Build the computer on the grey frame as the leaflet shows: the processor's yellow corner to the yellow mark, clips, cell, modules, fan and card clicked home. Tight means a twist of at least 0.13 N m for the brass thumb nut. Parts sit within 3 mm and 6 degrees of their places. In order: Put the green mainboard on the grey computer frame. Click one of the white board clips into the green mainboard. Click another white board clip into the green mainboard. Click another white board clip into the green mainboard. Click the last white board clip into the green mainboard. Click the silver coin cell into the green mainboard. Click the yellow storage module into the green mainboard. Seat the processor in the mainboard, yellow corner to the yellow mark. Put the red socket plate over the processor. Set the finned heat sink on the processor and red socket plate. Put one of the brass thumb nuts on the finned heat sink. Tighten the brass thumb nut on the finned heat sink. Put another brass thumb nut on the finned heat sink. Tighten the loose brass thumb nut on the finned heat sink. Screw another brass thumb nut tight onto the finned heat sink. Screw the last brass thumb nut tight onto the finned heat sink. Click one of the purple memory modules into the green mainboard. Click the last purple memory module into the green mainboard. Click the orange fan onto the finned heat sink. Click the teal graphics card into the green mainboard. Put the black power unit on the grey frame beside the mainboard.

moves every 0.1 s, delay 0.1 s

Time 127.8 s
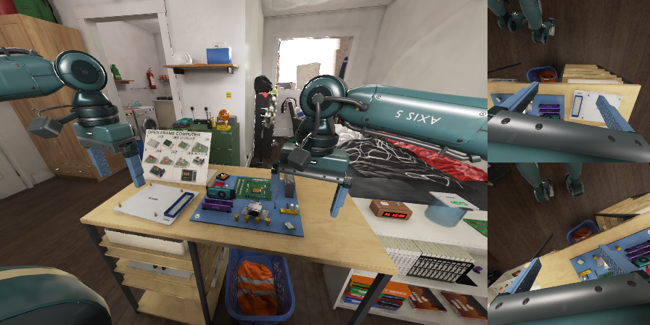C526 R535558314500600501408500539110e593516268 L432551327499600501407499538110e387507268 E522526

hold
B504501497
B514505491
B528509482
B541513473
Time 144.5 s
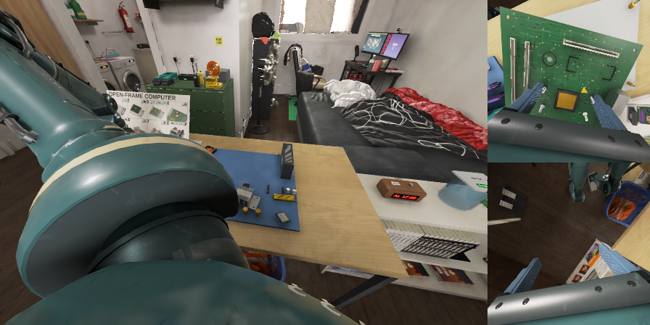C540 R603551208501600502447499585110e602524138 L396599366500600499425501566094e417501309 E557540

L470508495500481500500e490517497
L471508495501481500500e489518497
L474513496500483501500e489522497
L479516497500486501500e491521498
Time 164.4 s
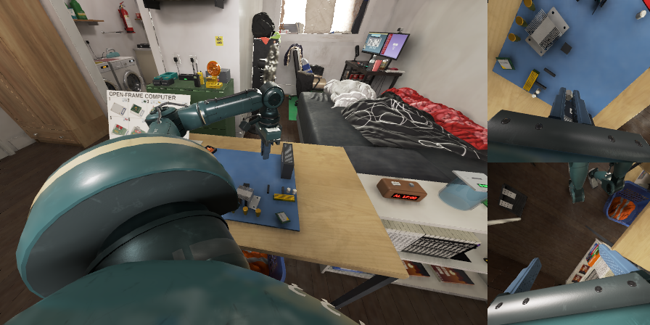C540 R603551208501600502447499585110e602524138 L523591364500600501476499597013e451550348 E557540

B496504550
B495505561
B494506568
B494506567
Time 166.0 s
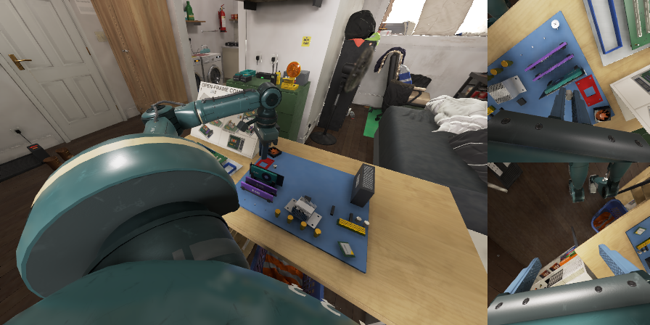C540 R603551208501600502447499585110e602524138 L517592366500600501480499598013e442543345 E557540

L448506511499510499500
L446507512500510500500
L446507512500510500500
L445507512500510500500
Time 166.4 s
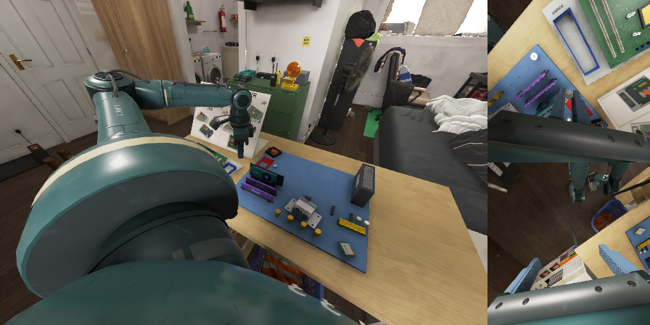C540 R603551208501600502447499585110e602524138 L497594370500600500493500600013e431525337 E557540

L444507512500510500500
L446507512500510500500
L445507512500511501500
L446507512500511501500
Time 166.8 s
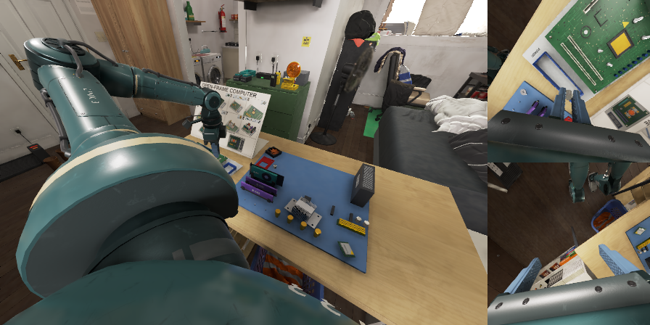C540 R603551208501600502447499585110e602524138 L471598376500600500510500599013e422512325 E557540

L445507512500511500500
L445507512500511500500
L445507512501511501500
L445508512501511501500
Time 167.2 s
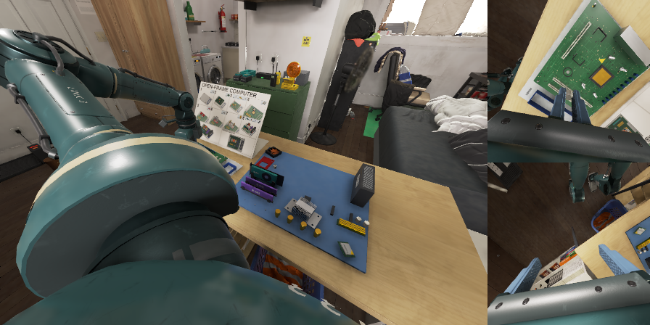C540 R603551208501600502447499585110e602524138 L447601381500600500526501596013e418512320 E557540

L446508512500511501500
L445508512500511500500
L447508511500511500500
L454512510501509501500
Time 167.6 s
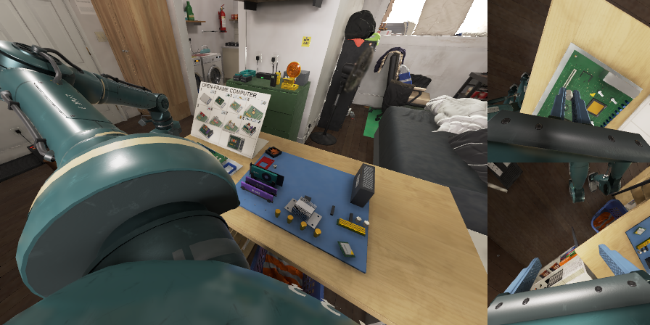C540 R603551208501600502447499585110e602524138 L423604386499600500541501591013e416517319 E557540

L464516508501507501500
L480516505500504501500
L493513502500502501500
L499508500
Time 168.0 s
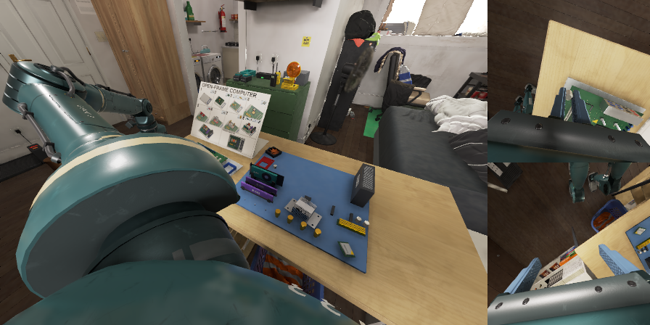C540 R603551208501600502447499585110e602524138 L410610389499600500549501587013e416522321 E557540

hold
hold
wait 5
L501499501
L507495504
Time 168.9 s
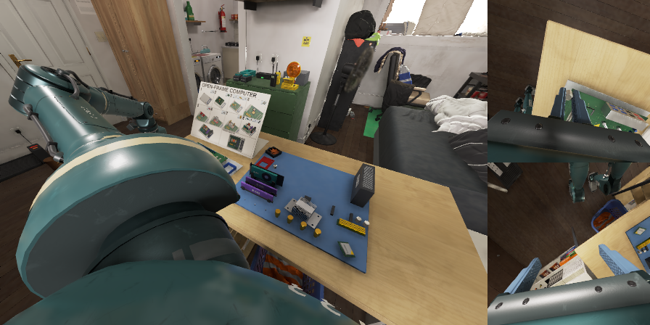C540 R603551208501600502447499585110e602524138 L410612389498600500550501587013e416523322 E557540

L512492507500500499500
L511498506
L505506503
L502507501
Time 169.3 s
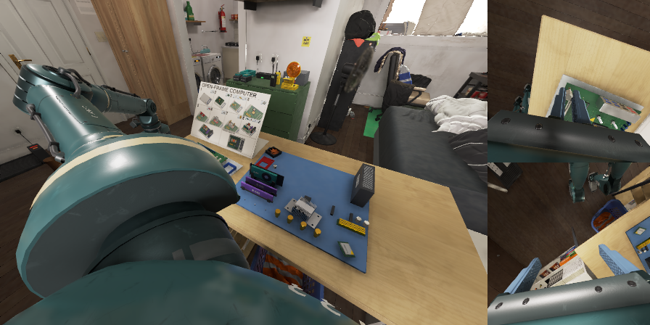C540 R603551208501600502447499585110e602524138 L414611391499600500550501587013e417523324 E557540

hold
hold
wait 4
L500501500
L500502500499499500500
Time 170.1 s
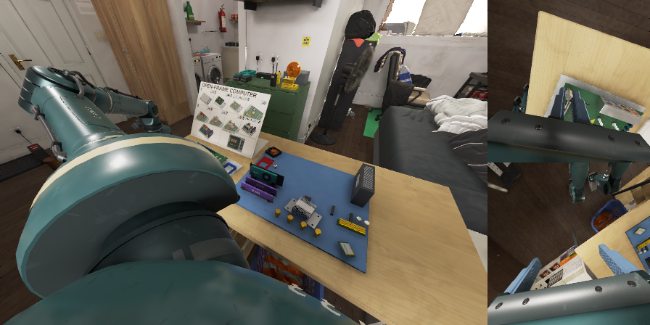C540 R603551208501600502447499585110e602524138 L414612391499600500550501587013e417524324 E557540

L499506500
L499509500
L500510501
L500509500500500501500
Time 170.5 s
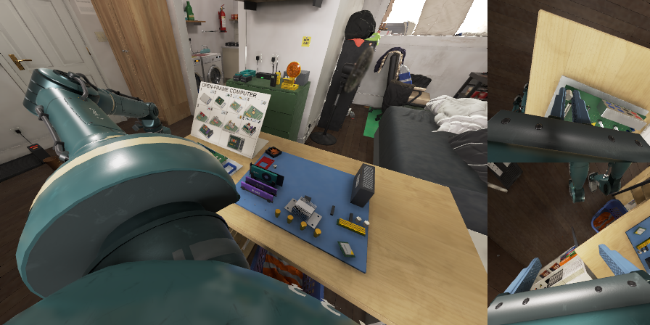C540 R603551208501600502447499585110e602524138 L414614391499600499549501587013e418525325 E557540

L500505500
hold
hold
L500507500
L500510500
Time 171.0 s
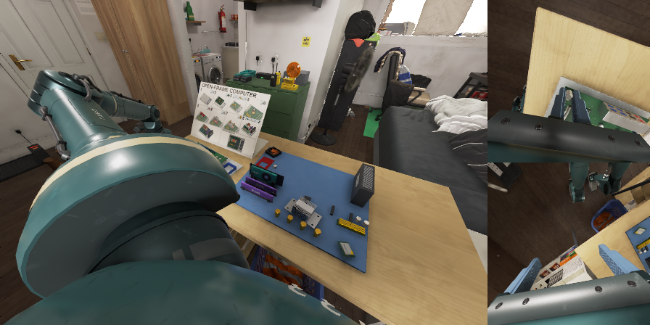C540 R603551208501600502447499585110e602524138 L414616392498600499549501587013e418526326 E557540

L500512500
L500512500
hold
hold
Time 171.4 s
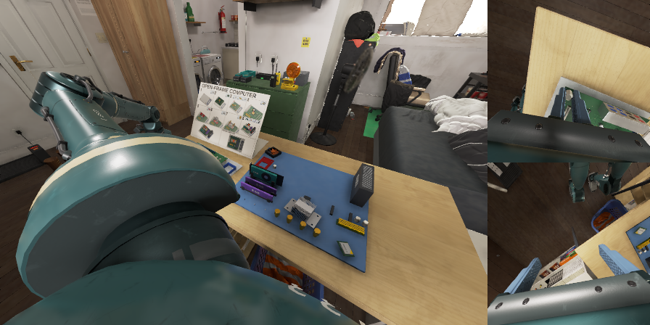C540 R603551208501600502447499585110e602524139 L413616392499600500549501587013e418526327 E557540

L500508500
L500503500
L500500500
L500499500
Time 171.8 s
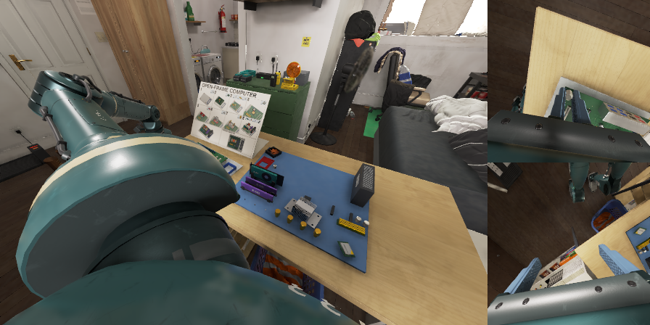C540 R603551208501600502447499585110e602524138 L414616391499600499549501587013e418525326 E557540

L500498500
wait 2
L500500500
L500502500
hold
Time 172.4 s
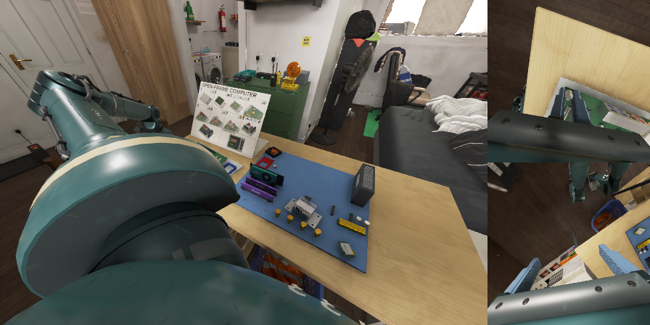C540 R603551208501600502447499585110e602524138 L414616392498600499549501587013e418526326 E557540

hold
L500502500499501500510
L500501500500501500509
L500500500500500500500
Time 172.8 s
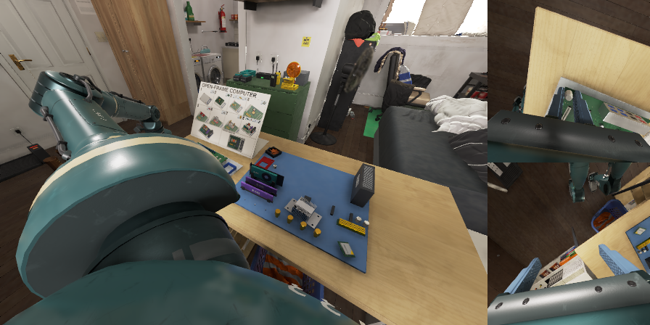C540 R603551208501600502447499585110e602524138 L414616392499600499549502587023e418526326 E557540

hold
hold
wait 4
L501496500
L502481500
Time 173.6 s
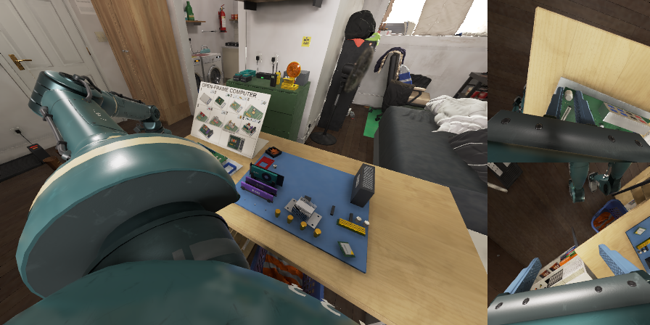C540 R603551208501600502447499585110e602524138 L414616391498600499549502587022e418526326 E557540

L506469499500500500504
L525474497499498498500
L546487496498497497500
L557496496498497497500
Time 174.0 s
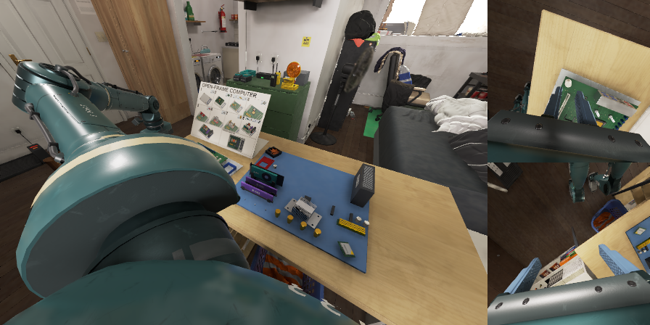C540 R603551208501600502447499585110e602524138 L419606391500600499548501588026e417521323 E557540

L558498496498497497500
L558498496498496496500
L558498496498496496500
L557499496499497496500
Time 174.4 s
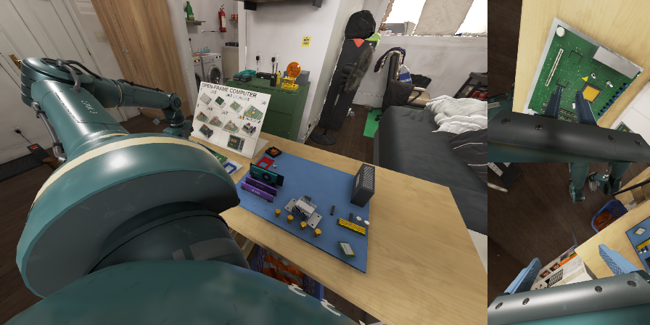C540 R603551208501600501447499585110e602524138 L443605389504600496544501590026e419521325 E557540

L557501495499497496500
L557502495499496496500
L558503496498496496500
L557504496498497497500
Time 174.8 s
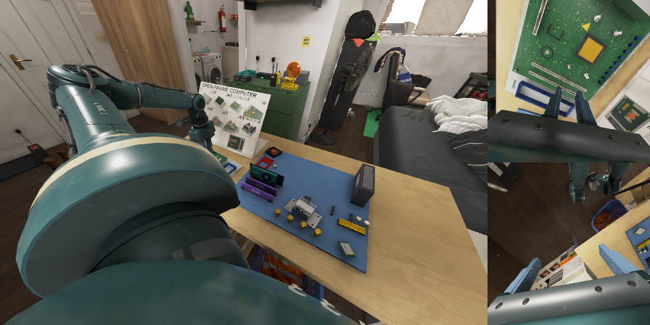C540 R603551208501600502447499585110e602524138 L471605387511599495538500593026e425526333 E557540

L557504496499497497500
L557504496499497496500
L557504496499497496500
L556504496499496496500
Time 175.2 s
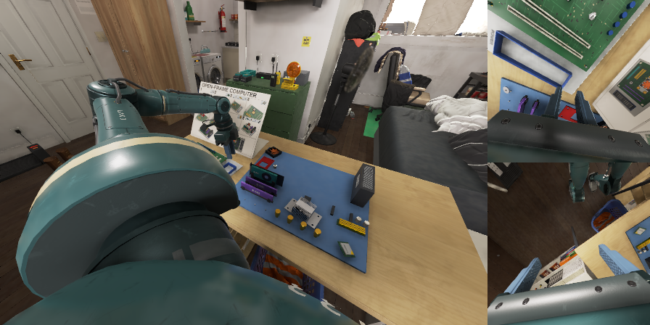C540 R603551208501600502447499585110e602524138 L493607385515599494534501594026e432533339 E557540

L557503496499496496500
L558503496500497496500
L556503496500497496500
L551503497499497497500
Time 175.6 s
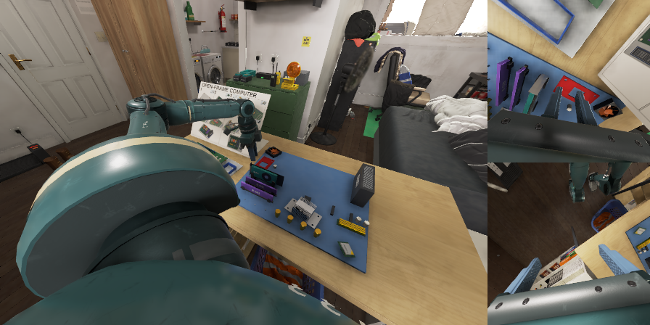C540 R603551208501600502447499585110e602524138 L521609383522597494529500596026e448547347 E557540

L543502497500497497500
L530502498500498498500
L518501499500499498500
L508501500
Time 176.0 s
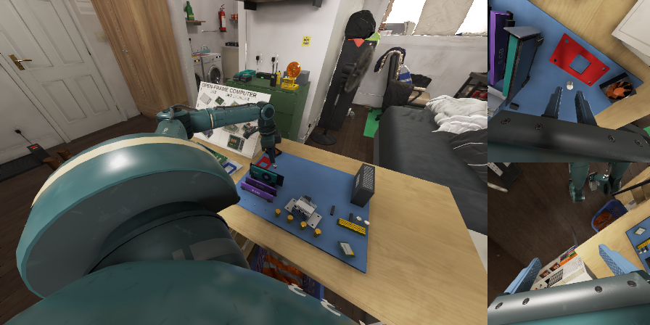C540 R603551208501600502447499585110e602524138 L537610382525597494525500597026e457552349 E557540

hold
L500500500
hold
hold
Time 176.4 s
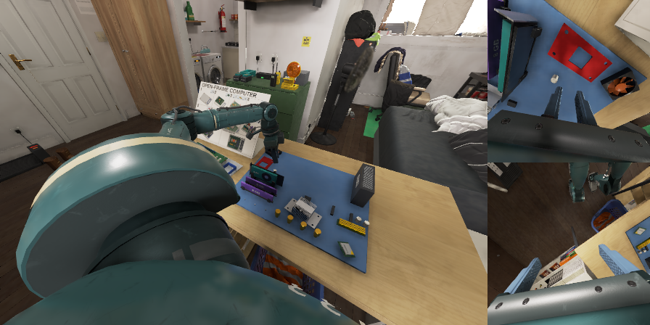C540 R603551208501600502447499585110e602524138 L539610382527596494525499597026e458552350 E557540

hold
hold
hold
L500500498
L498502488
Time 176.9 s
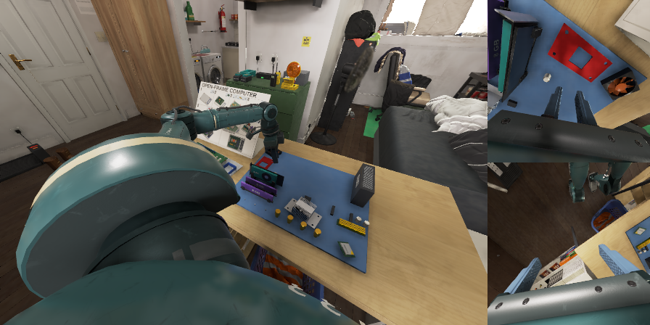C540 R603551208501600502447499585110e602524138 L539610382527596494525499597026e458552350 E557540

L497505478
L496514476
L497521481
L498522489
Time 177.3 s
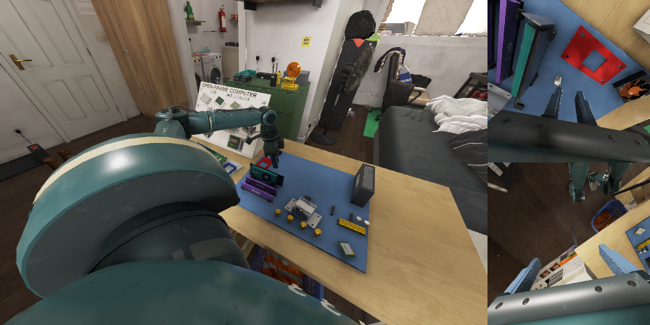C540 R603551208501600502447499585110e602524138 L537614373527596494525499597026e453552349 E557540

L499516497
L499512499500500501474
hold
hold
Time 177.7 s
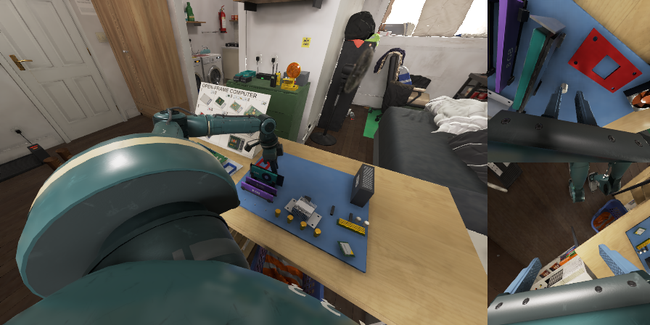C540 R603551208501600502447499585110e602524138 L537617372527596494525499597021e453552349 E557540

L500512503
hold
hold
hold
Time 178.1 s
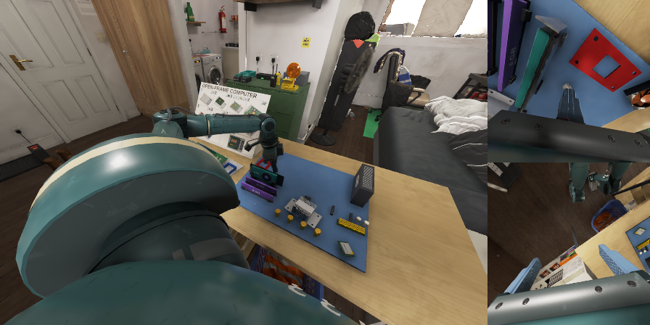C540 R603551208501600502447499585110e602524138 L538616372528596494524499597000e453552349 E557540

hold
L499515498
hold
hold
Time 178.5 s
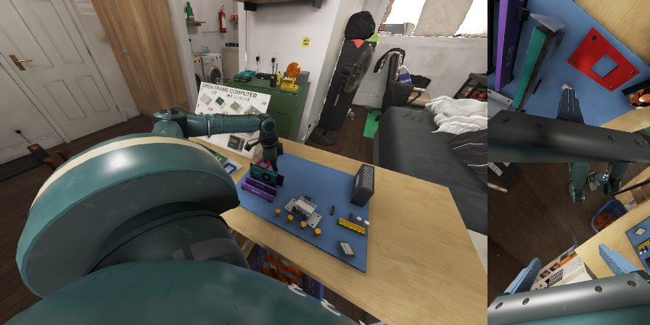C540 R603551208501600502447499585110e602524138 L538616373528596495524498597000e453552349 E557540

hold
hold
L499512498
L499508498
L499503498
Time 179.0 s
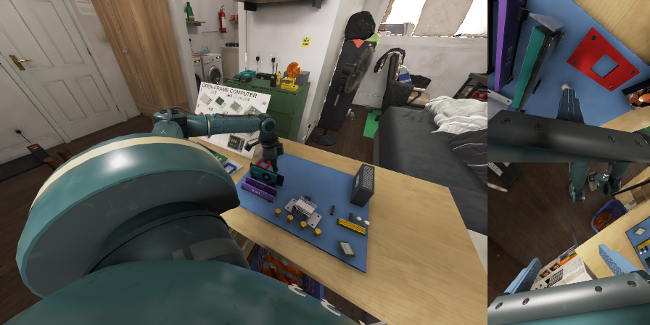C540 R603551208501600502447499585110e602524138 L538616373528596495524498597000e453552349 E557540

L500496499499501501526
L500483500
L501471501
L500473500
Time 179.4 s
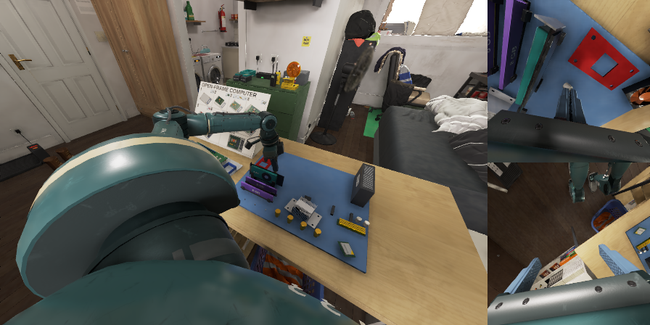C540 R603551208501600501447499585110e602523138 L537611372527596494525499597011e453550348 E557540

L500483500
L500492500
hold
hold
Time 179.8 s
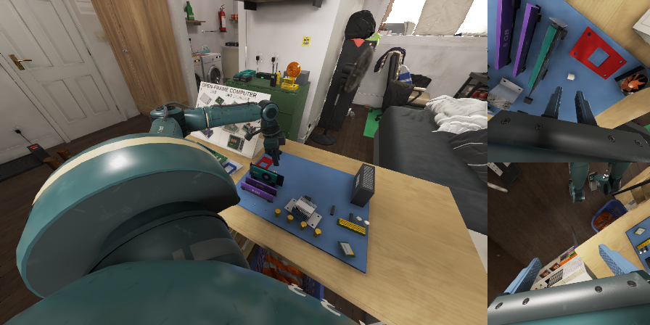C540 R603551208501600502447499585110e602523138 L537604372527596494525499597026e452549349 E557540

hold
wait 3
L500500500506520499500e501496501
L500500500512541497500
L500500500514549496500
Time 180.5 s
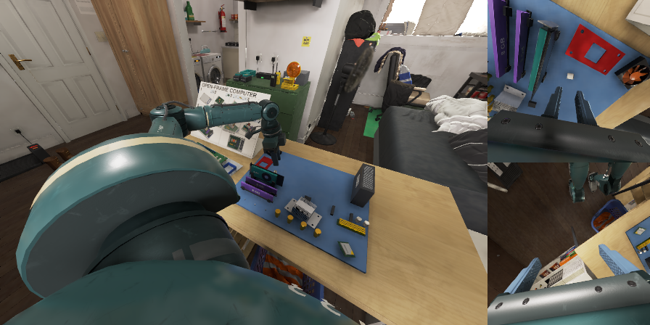C540 R603551208501600502447499585110e602524138 L538604372527596494552490585026e452548349 E557540

L499501500514550497500
L500500500514550497500
L500500500514550497500
L500500500514550497500
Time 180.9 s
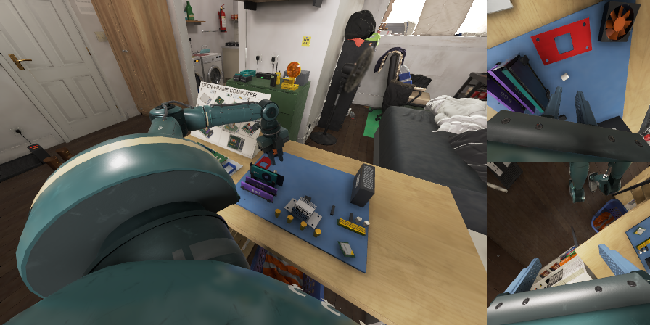C540 R603551208501600502447499585110e602524138 L537604372527596494591477533026e452549349 E557540

L500501500512547497500
L500501500505530500500
L500502500498512503500
L501503501491503507500
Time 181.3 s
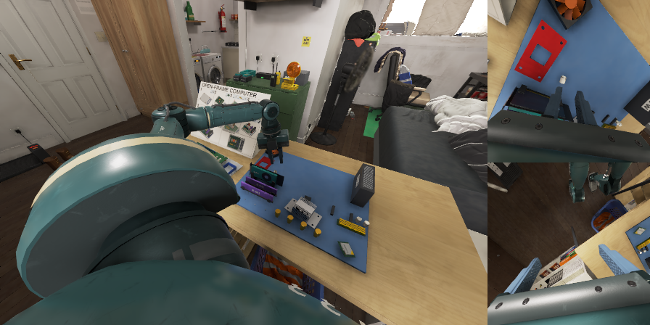C540 R603551208501600502447499585110e602524138 L537605372523597490594475477026e455550349 E557540

L500504501487502511500
L501504500486504512500
L501503500486505512500e537505504
L500502500488504510500
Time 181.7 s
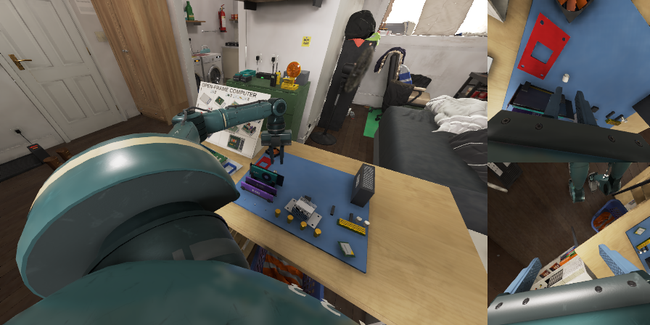C540 R603551208501600502447499585110e602523138 L538607372506595470596487476026e469554351 E557540

L500501501492503508500
L500502500493503507500
L500502501493503506500
L500502502492503507500
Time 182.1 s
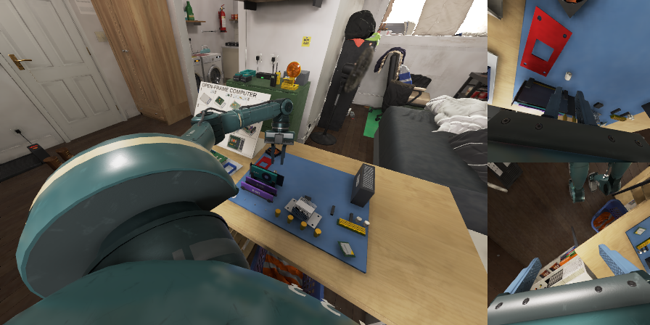C540 R603551208501600502447499585110e602523138 L537607373494591458596494473026e480555351 E557540

L500502501491504508500
L500501500493503507500
L500500500496502504500
L500500501498501502500
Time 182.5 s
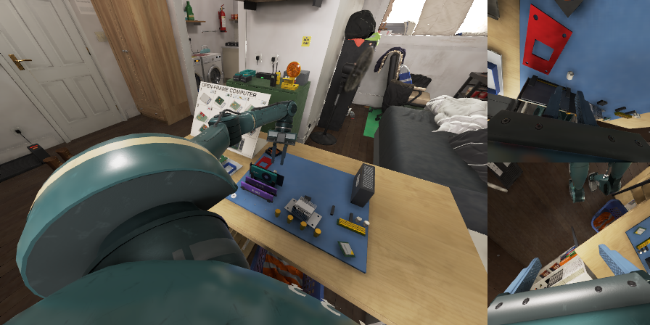C540 R603551208501600502447499585110e602523138 L537608373484585449595500469026e491555350 E557540

hold
hold
hold
hold
hold
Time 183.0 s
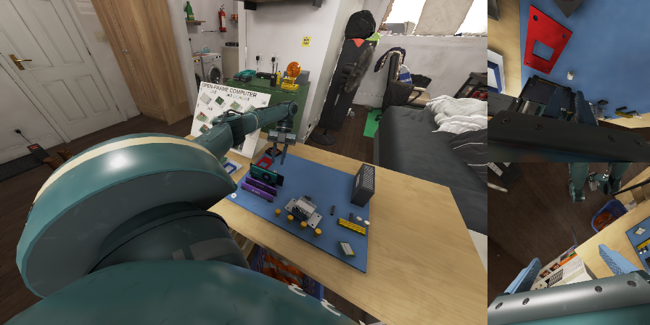C540 R603551208501600502447499585110e602523138 L537608373483584449595501469026e493555349 E557540

hold
L499504500
L499509500500499500500
L500519500500498500500
L500525500500498500500
L500523500
